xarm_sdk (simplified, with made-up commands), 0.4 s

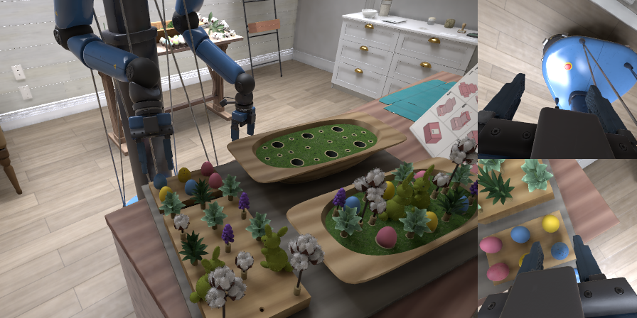R 313 -305 887, 46 -35 -82, -61 -79 0, 47. L 198 220 682, 0 0 -100, 0 -100 0, 94. Base. Camera 826 -700 1339, -47 68 -57, 81 59 2
right.set_servo_cartesian([313.2, -305.0, 886.6, -179.8, -35.0, -37.6])
right.set_gripper_position(427)
left.set_servo_cartesian([197.7, 220.2, 681.9, 180.0, 0.1, 0.0])
left.set_gripper_position(850)
base.move(0.0, 0.0, 0.0)

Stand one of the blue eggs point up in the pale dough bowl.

right.set_servo_cartesian([313.4, -305.1, 852.8, -179.8, -35.1, -37.5])
right.set_gripper_position(400)
left.set_servo_cartesian([197.8, 220.2, 681.8, 180.0, 0.1, 0.0])
